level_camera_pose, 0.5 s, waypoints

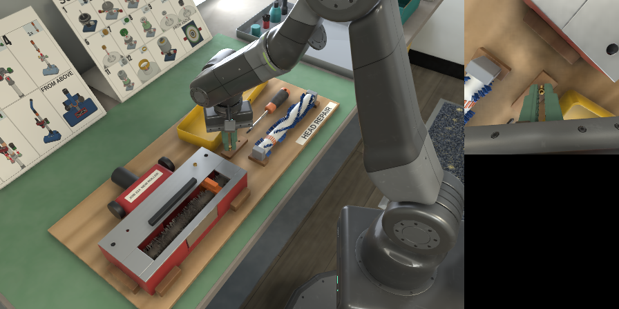R -29 694 668, 0 100 0, -99 0 -16, 8. Base. Camera 1600, -3 74 67, 100 3 0
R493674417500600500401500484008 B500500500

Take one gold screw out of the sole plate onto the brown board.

R493675417500600501401500484019
